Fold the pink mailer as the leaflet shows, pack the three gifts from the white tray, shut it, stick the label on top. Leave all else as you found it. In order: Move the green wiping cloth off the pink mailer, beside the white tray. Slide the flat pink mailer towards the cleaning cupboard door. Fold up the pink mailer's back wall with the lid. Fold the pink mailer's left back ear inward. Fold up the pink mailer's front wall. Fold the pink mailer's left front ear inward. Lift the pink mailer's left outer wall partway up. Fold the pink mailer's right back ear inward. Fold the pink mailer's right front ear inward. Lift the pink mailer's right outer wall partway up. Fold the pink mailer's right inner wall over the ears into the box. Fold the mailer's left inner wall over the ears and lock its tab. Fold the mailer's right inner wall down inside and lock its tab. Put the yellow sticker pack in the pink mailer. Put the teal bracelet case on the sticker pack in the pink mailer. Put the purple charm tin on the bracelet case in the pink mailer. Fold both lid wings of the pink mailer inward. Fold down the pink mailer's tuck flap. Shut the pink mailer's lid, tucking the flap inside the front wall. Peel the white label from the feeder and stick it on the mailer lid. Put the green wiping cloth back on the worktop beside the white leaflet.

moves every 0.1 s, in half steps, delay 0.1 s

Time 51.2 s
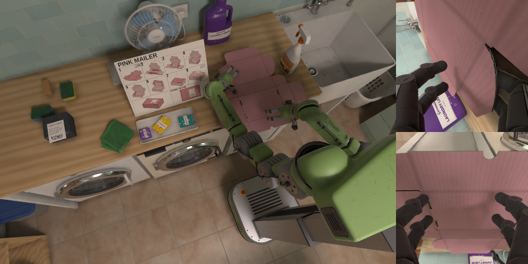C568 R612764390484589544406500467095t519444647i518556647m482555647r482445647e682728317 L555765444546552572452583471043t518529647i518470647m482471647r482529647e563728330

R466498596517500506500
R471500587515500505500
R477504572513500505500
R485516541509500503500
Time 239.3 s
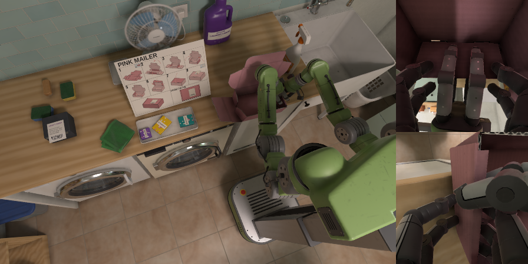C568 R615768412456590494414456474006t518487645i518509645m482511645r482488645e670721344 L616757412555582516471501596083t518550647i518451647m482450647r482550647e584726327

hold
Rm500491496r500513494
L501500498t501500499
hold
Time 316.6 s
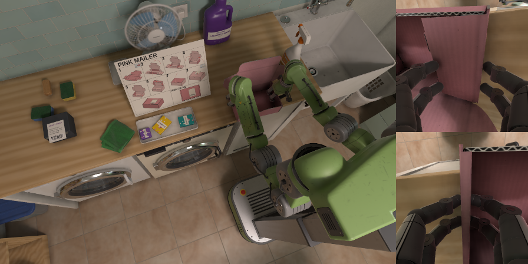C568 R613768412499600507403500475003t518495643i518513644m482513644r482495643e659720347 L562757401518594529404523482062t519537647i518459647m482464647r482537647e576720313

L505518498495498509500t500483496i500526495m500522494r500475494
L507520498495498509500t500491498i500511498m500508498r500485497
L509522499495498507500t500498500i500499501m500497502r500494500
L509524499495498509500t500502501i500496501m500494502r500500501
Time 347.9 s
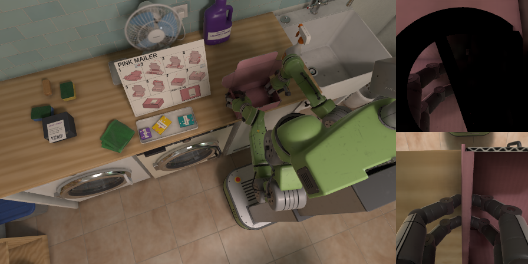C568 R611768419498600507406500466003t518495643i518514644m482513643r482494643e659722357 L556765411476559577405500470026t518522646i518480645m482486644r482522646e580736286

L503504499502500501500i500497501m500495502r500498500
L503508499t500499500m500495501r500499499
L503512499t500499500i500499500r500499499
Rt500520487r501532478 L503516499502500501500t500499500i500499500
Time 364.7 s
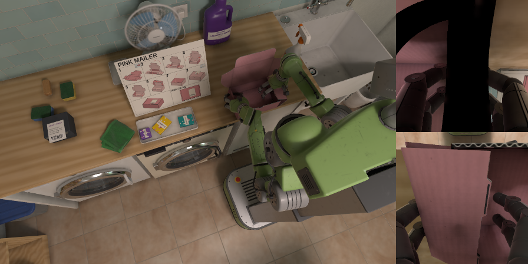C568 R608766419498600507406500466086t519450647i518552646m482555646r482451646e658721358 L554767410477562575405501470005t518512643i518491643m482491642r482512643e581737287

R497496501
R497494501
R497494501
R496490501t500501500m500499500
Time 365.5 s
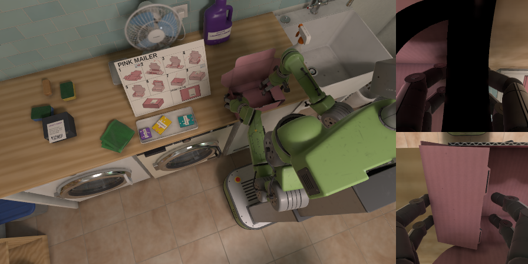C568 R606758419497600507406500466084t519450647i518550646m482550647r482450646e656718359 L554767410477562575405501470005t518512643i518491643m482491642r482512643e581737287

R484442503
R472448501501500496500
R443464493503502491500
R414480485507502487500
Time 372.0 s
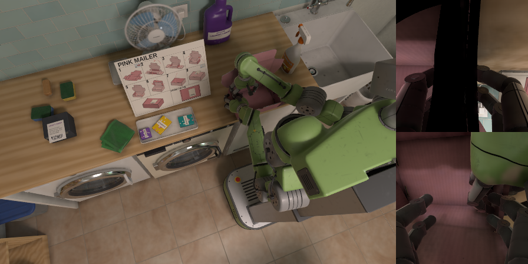C568 R568755413516598509406518470079t519450647i518545647m482546647r482450646e624705370 L554768410479563575404501472007t518512645i518490644m482491644r482513645e581736288

Ri500509499m500507500
Ri500510500
R501510498i500511500m500508500
R502500501i500511500
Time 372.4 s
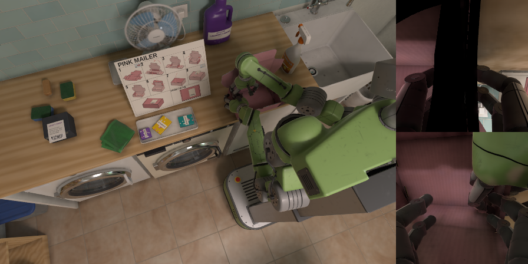C568 R568756413516598508406518470079t519450647i518546646m482547647r482450646e624705370 L554768410479563575404501472007t518512645i518490644m482491644r482513645e581736288

R503488503i500512499m500508499
R499478502m500507499
R496476501
R491486497m500498500
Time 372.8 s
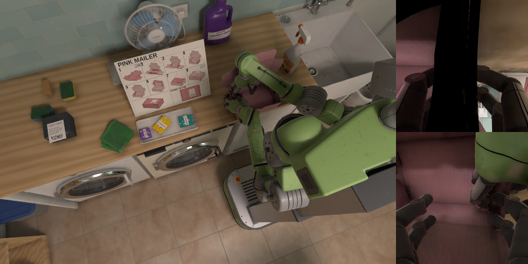C568 R568753413517598508407519470087t519450647i518553646m482554646r482450646e624703370 L554768410479563575404501472007t518512645i518490644m482491644r482513645e581736287

R489494496i500500501m500496500
Ri500494501m500495500
R499498502i500493501
Rt500499500i500494500
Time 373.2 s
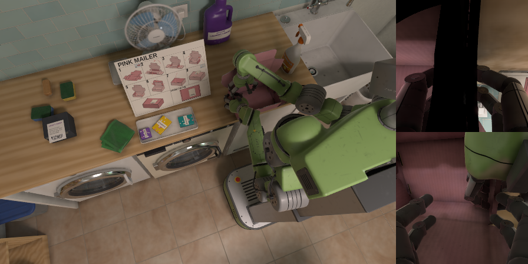C568 R566751412517598508407519470089t519451647i518556646m482551646r482450646e622701370 L554768410479563575404501472007t518512645i518490644m482490644r482513645e581736287

hold
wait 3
R504502501
hold
hold
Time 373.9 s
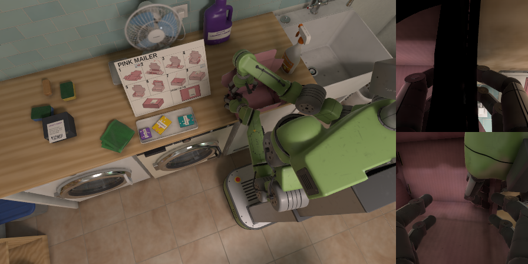C568 R566751412517598508407519470084t519450647i518550646m482550646r482450646e622701370 L554768410479563575404501472007t518512645i518490644m482490644r482513645e581736287

hold
R502500501 L500518500t500499500i500501500m500501500r500497500
L500516500t500501500i500501500m500501500r500499500
L500512500i500499500m500499500r500501500
L502510501505494504500t500502500i500498500m500498500r500502500
L502504501503494503500t500502500i500497500m500497500r500502500
L502498501504496501500t500503500i500497500m500497500r500503500
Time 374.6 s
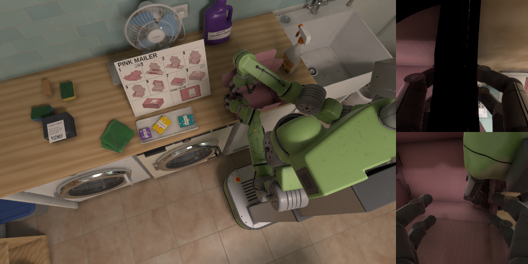C568 R566751412517598508407519470084t519450647i518550646m482550646r482450646e622701370 L554768410478563574404501471010t518514645i518488644m482489644r482515645e581736287

L502492501502498501500t500505501i500494501m500492501r500505500
L502488501t500506501i500493502m500492502r500506501
L503490499499498502500t500505501i500493502m500493502
L503492499t500503501m500495501r500503501
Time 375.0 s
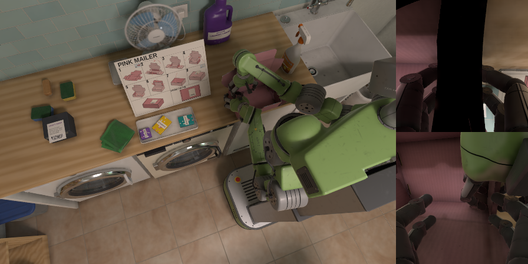C568 R566751413517598508407519470084t519450647i518550646m482550646r482450646e622701370 L554767410477564574405501470022t518520646i518482645m482482646r482520646e581736288

L503494499500500500500i500497501
hold
L503500499r500501500
Li500499500
hold
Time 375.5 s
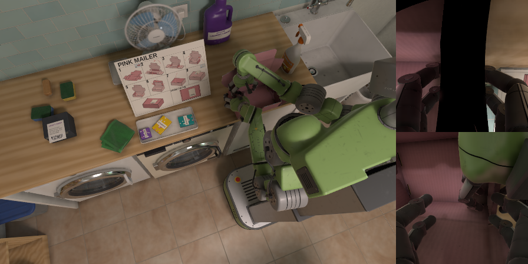C568 R566751412517598508407519470084t519450647i518550646m482550646r482450646e622701370 L554766410477564573405500470028t518522646i518478647m482478646r482522646e580736288

hold
hold
L504500499
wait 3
R511478500t500494500i500506500m500506500r500494500 L501498496t500506500i500494500m500494500r500506500
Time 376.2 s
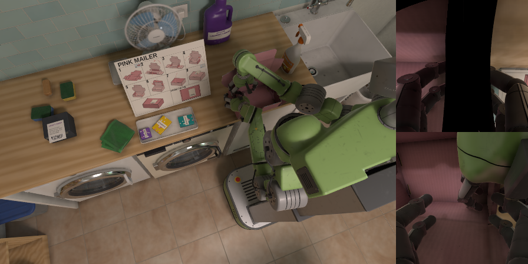C568 R566751412517598508407519470084t519450647i518550646m482550646r482450646e622701370 L555766410477564573405500470029t518522646i518478647m482478646r482522646e580736288

R519458500499500502500t500492500i500508500m500508500r500492500 L503496492t500511500i500489500m500489500r500511500
R535456504498500512500 L503494491
R550466507495500521500 L505494491i500494500
R560476511493500527500 L507496492
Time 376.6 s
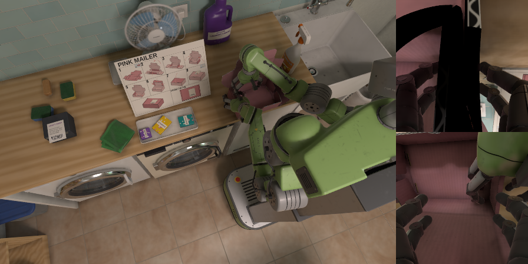C568 R571744413511599507406513469099t519442647i518557647m482557646r482443646e626699370 L554766409477564573405501470048t518532646i518468647m482468646r482532646e580736287

R564484512491498531500 L506492494
R566488511491498533500 L502476494
R564488510491500533500 L502460494498500499500
R562490511491500533500 L502456494491498497500
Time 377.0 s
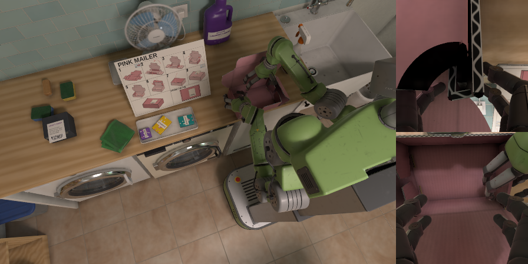C568 R584741416487599501406488468100t519442647i518558646m482558646r482442646e643705367 L555762407478564573405500470050t518533646i518467647m482467646r482533646e581735286

R564492512489498532500 L503456492483498494500
R564492510489498532500 L505462491475498491500
R564494510491498533500 L505468491467498491500
R564500512491500533500 L506470494463498489500
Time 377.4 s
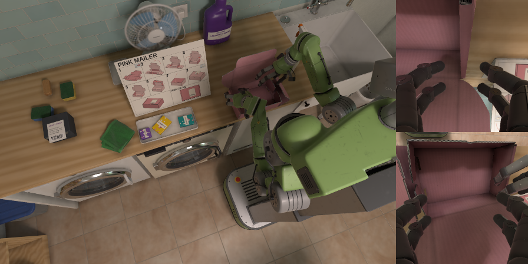C568 R597738418462592494413462469100t519442647i518558646m482558646r482442646e656713364 L556754406480575563405501469050t518533646i518467647m482467646r482533646e580732292

R563506514489500532500 L510472495464498487500
R563512514489500532500 L523482500464498487500
R560514515489500532500 L538492505463500489500
R560516515487500531500 L548498508463500489500
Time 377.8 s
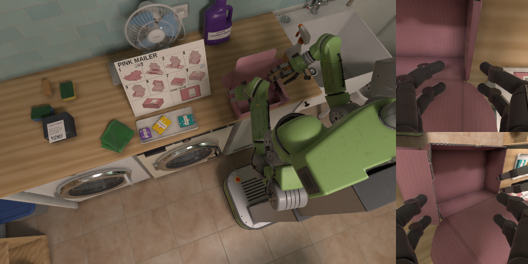C568 R610740421440579487425439473100t519442647i518558646m482558646r482442646e665717360 L560750405487591540405501467050t518533646i518467647m482467646r482533646e577725308

R561516513487500530500 L550502509464500487500
R554522510491500526500 L549508511464500487500
R541532510492500523500 L543516511468500489500
R522546504495500515500 L528536506477500492500
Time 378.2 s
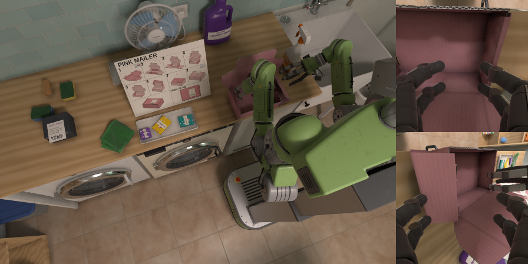C568 R622744424425563481441422479100t519442647i518558646m482558646r482442646e670719360 L571751407495599515406500467050t518533646i518467647m482467646r482533646e576718324

R507554498497500508500 L513560498485500495500
R499550496499500504500 L504570495491500497500
R498540495 L499566496495500496500
R497524497500500500500 L499552497497500497500
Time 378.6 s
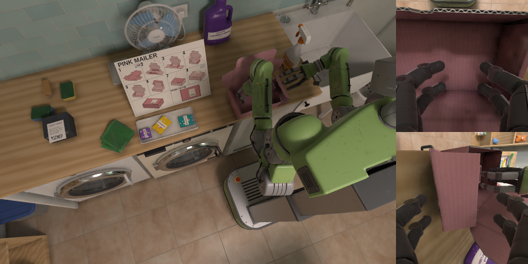C568 R623754424421557479446418481100t519442647i518558646m482558646r482442646e671724360 L574764407499600503406500467050t518533646i518467647m482467646r482533646e577719330

L498538499
L500528500
L501524498
L501514496500500500500
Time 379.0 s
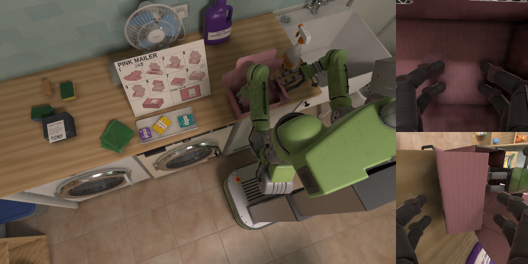C568 R623756424421557479446418481100t519442647i518558646m482558646r482442646e671725360 L574772407500600502406501467050t518533646i518467646m482467646r482533646e576723330

hold
hold
Li500499501
hold
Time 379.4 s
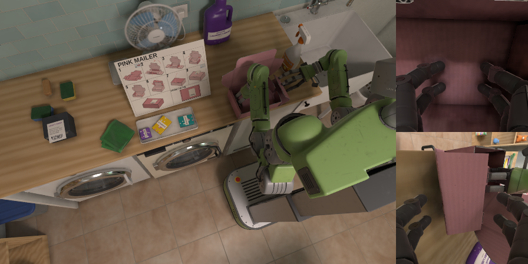C568 R623756424421557479446418481100t519442647i518558646m482558646r482442646e671725360 L574772407500600502406500467050t518533646i518468646m482467646r482533646e576723330

R499498497 Lt500499501r500500501
R497498497
R497498497 Li500499502
hold
L499514496
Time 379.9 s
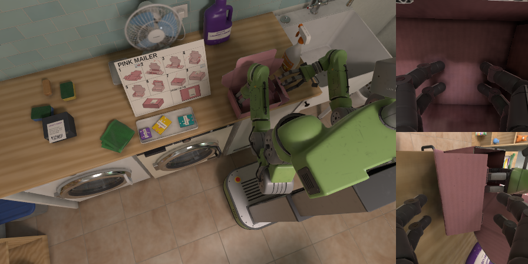C568 R623756424421557479446418481100t519442647i518558646m482558646r482442646e670725360 L574772407500600502406500467050t518533647i518467646m482467646r482533647e576723331

Li500498501
R494500500t500501500i500498500m500499500r500501500
R479504499502502501500
R470506496t500502500i500499500m500498500
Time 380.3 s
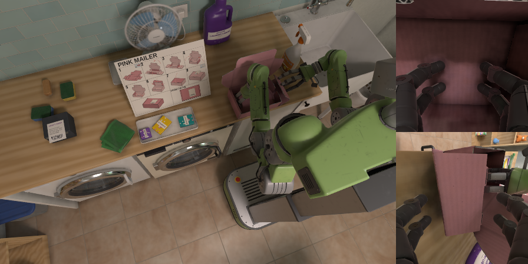C568 R622756424421557480446418481099t519443647i518557646m482558646r482442646e670725360 L574772407500600502406500467050t518533647i518467646m482467646r482533647e576723331

R469502491503502499500t500507500i500493501m500492501r500508501
R472496490502502494500t500501500i500498500m500498500r500502500
R475490491503500491500t500502500m500498500r500502500
R475488491504500489500t500508500i500486500m500485500r500515500
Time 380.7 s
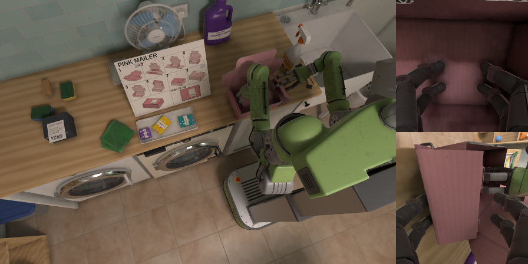C568 R616757422422560482443420480092t519446647i518553647m482553647r482446647e669727358 L574772407500600502406500467050t518533647i518467646m482467646r482533647e576723331

R475490491505500487500t500523499i500466497m500465497r500535497
R474494491505500485500t500534495i500450489m500451488r500550489 Li500498502r500501500
R474498491506500483500t500493500i500507500m500508500r500495500
R475504491507500481500t500488501i500521502m500522503 Lt500500499
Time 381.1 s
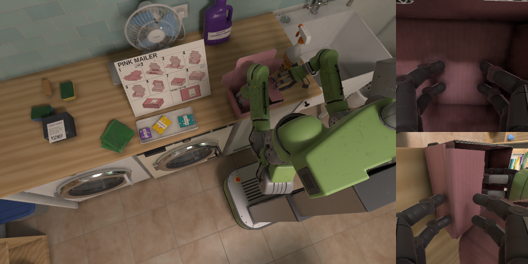C568 R611755421429569484435427477028t519473644i518516642m482515641r482481643e668726356 L574772407500600502406500467050t518533647i518467647m482467646r482533647e576723331

R477506492507500481500r500468503 Li500497501
R480508491507500481500t500506500i500502500m500502500r500490500
R484510492506500483500t500501500i500499500m500499500r500494500
R487510495504500489500t500506500i500489499m500489499r500511500
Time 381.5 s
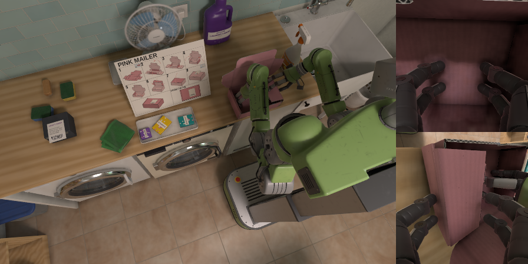C568 R607757419440579488425439474066t518458647i518540646m482540647r482453647e667726356 L574772407500600502406501467049t518533646i518468646m482467646r482533646e576723330

R491508497503500492500m500492499r500513499
R494508498t500506499i500491499m500492499r500514499 Lt500500501
Rt500501500i500506501m500506501r500501500 Li500496502
R496502499500500500500t500499501m500508501r500497501
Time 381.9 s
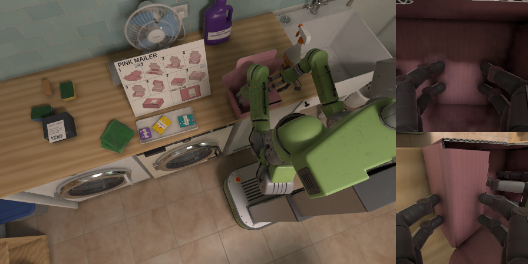C568 R606759419444582489422443473053t518462646i518531645m482531646r482463646e666726355 L574772407500600502406501467049t518533646i518468646m482467646r482533646e576723330

hold
hold
R496506499505500487500t500504499i500493499m500493499r500506499
R496512499509500474500t500507499i500489499m500489499r500511499
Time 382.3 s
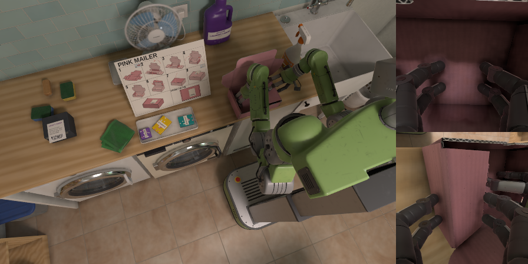C568 R605759419445583490421445472064t518459647i518539647m482539647r482460647e666726355 L574772407500600502406501467049t518533647i518467647m482467646r482533647e576723331

R494512498511500468500t500507499
R492512497514500467500t500507499i500492499m500492499r500509499 Lt500501500
R494512498513502470500t500507500i500493499m500493499r500509499
R496512501513502475500t500507500i500494499m500494499r500509499 Li500495501
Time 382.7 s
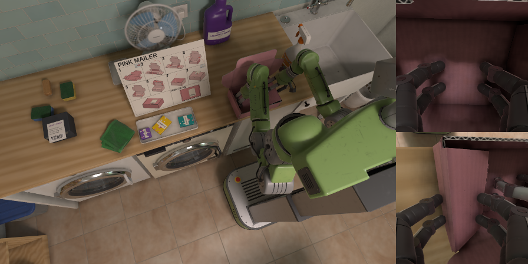C568 R605762419467594498411468468046t518467646i518529646m482528645r482467646e663725356 L574772407500600502406501467049t518533647i518468647m482467646r482533647e576723331

R497514503512500479500t500507499i500493499m500494499r500510498
R497514503511500481500t500508499i500491499m500493499r500511499
R497512503512500483500t500508498i500490498m500492498r500512498 Lt500501501i500495502
R497512503512500485500t500508499i500490498m500492498r500512498
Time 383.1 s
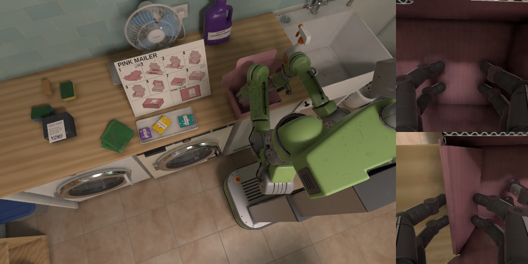C568 R606765420483598507407486467033t518473645i518522645m482520644r482474645e661725357 L574772407500600502406501467049t518533646i518468646m482467646r482533647e576723330

R496512505509500486500t500509499i500490498m500492498r500514497
R498512506508500488500t500509499i500491498m500492499r500514497 Li500494502
R498510506507500492500t500510498i500491498m500491498r500515496
R499508504506500496500t500510497i500490497m500490497r500515496 Lr500499500
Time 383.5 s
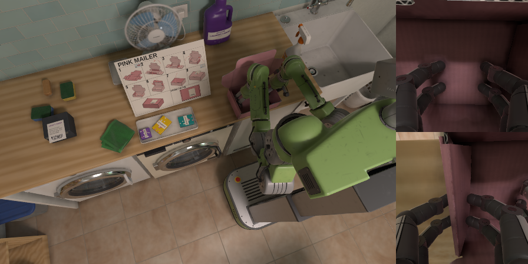C568 R607766421493599514406498467017t519481645i518513643m482512643r482481644e659726356 L574772407500600502406501467050t518533647i518468647m482467646r482534647e576723331

Rt500510497i500490497m500489496r500516496
Rt500510498i500491498m500489496r500516496
R494502500500498500500t500506499i500497500m500494498r500510498 Li500493501
Rt500502500i500501501m500498499r500506499
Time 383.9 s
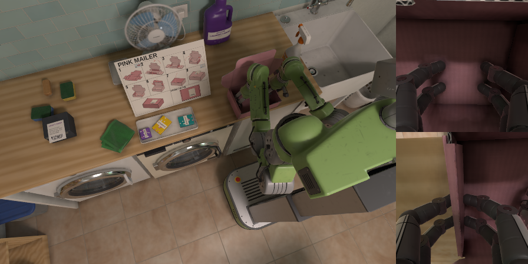C568 R608767421495599516406500467007t519485644i518508643m482508643r482486644e659727356 L574772407500600502406501467050t519534647i518468647m482467646r482533647e576723331

R492504499t500499500i500504501m500501500r500502500
Rt500498501i500506502m500502501r500500501 Li500492502
Rt500498501i500506502m500503501r500500501
Rt500498501i500503501m500504502r500500501
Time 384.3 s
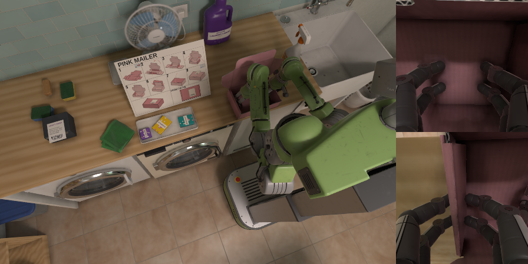C568 R607767421495598517406500467015t519482645i518513645m482510644r482482646e659727356 L574772407500600502406500467050t519533647i518468646m482467646r482533647e576723331

Ri500502500m500504501r500500501 Lt500500499
Rt500499500m500504501
Ri500502500m500503501r500500499
Rm500503501r500501499 Lr500501500
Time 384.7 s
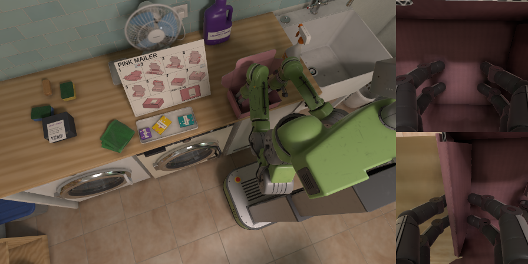C568 R607767421494598516406500467021t519479646i518516646m482515645r482480647e659727356 L574772407500600502406501467050t519533646i518467647m482467646r482533647e576723330

Li500492501
Rr500501500
R500502500502500501500
R499502502511500504500i500499500r500502499 Lt500500501
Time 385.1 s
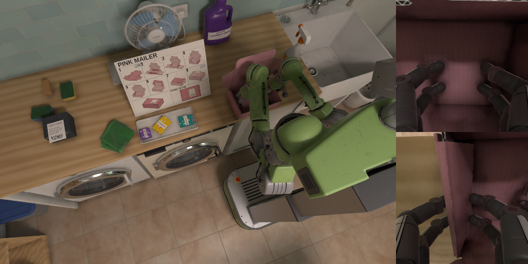C568 R607767421494598516406500466023t519479646i518518646m482517646r482479647e659727356 L574772407500600502406501467050t519533646i518467646m482467646r482532646e576723330

R499502502523500508500
R499500502530500511500i500498500m500499500r500503499 Li500493502
R499498502534500512500t500501500i500497500
R501496503534500512500t500502500m500498500
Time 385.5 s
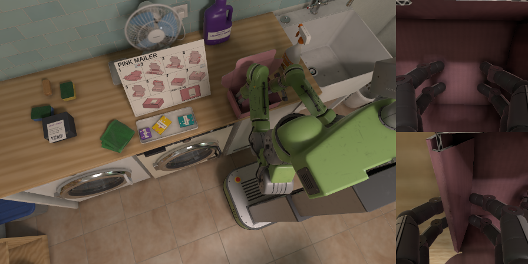C568 R606767422488594533406500467023t519479646i518518646m482517646r482479646e664731350 L574772407500600502406501467050t519533646i518467646m482467646r482533646e576723330

R501498503534500512500t500501500m500499500 Lr500502501
R499498502532500511500i500499499m500501500r500502500
R499498502530500511500 Li500493502
R499498502530500511500i500501500r500501500
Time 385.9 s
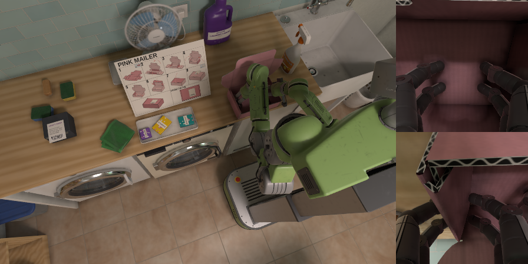C568 R606766423481582555406500467022t519480646i518517646m482516646r482480646e672736342 L574772407500600502406501467050t519533647i518467646m482467646r482533647e576723331

R499500504528500510500
R498500506523500508500
R498500506519500507500m500501500
R499502504511500504500t500499500
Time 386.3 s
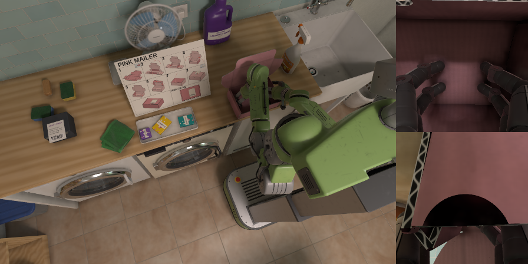C568 R606765425476568569406500467023t519480646i518519646m482517646r482480647e680739336 L574772407500600502406501467050t519533647i518467646m482467646r482533647e576723331

hold
hold
R500500500i500502500m500503501r500499500
hold
R500502500502500501500t500504500i500501500m500496500r500501500
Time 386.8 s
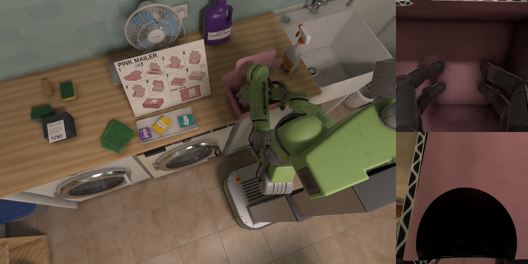C568 R606765425475566571406500467025t519479646i518519646m482519646r482480647e681739335 L574772407500600502406501467050t519533647i518467646m482467646r482533647e576723330

R503504503m500495500r500501500 Lt499501500
R505504504502500501500t500504500
R505504504t500498500i500500501m500496500
R505504504502500501500m500495500r500499500 Lt500500501
